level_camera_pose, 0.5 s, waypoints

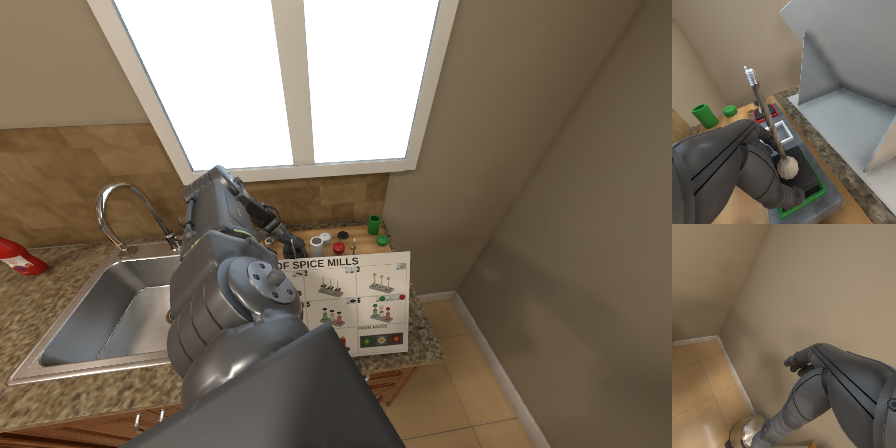R 426 146 -55, 0 100 0, 85 0 53, 81, tips 13 -10 103, 18 89 104, 3 90 105, -11 90 102, -24 88 86. L -137 626 496, 5 91 -42, -100 2 -9, 31, tips 11 -10 105, 11 -68 105, 5 -38 52, -9 -36 47, -18 -35 43. Base. Head 58 42. Camera 1618, 0 67 75, 100 0 0
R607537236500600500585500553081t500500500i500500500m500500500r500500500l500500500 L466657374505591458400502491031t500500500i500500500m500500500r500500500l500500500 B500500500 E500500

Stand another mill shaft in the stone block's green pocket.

R606537236500600500585500553081 L466659374506590457401501490015t502475495i503525494r501502501l501501500 E498500
